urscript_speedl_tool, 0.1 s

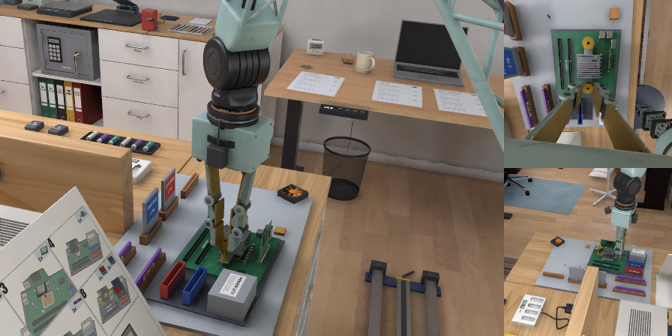R -10 583 868, 0 100 0, 90 0 -43, 24. Base. Camera 682, 3 45 89, 100 -7 0

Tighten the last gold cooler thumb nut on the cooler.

speedl(in_tool([0.000, 0.000, 0.000, 0.00, 0.01, 1.54]), a=5)
rq_move(255)
set_base([0.000, 0.000, 0.00])
